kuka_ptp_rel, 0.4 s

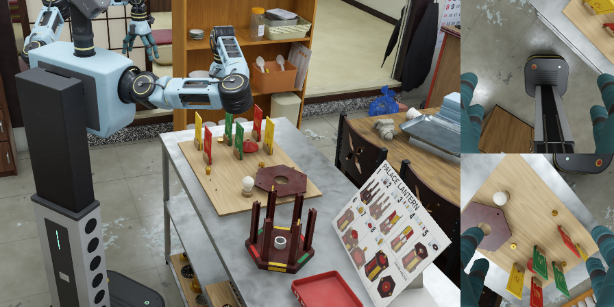R joints 139 82 -119 124 -73 103 126, 361 -324 392, 0 0 -100, -12 99 0, 105, tips 19 -60 132, 19 61 132, -19 61 132, -19 -61 132. L joints 119 32 -96 97 -65 97 -25, 441 92 442, 0 0 -100, 0 -100 0, 112, tips 19 66 131, 19 -66 131, -19 -66 131, -19 66 131. Torso joints 811. Base. Camera -1039 -1109 1126, 76 40 -52, 49 -87 5

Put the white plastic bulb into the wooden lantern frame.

R: PTP_REL {A1 -2.11, A2 5.11, A3 2.64, A4 -4.98, A5 -3.96, A6 3.82, A7 -40.82}
R: GRIP(71.0)
R: SET_thumb({thumb_x 0.0, thumb_y 12.0, thumb_z 0.2})
R: SET_index({index_x 0.0, index_y -10.7, index_z 0.3})
R: SET_middle({middle_x 0.0, middle_y -10.7, middle_z 0.3})
R: SET_ring({ring_x 0.0, ring_y 10.7, ring_z 0.3})
L: PTP_REL {A1 -0.01, A2 0.05, A3 -0.01, A4 0.01, A5 -0.01, A6 -0.01, A7 -0.04}
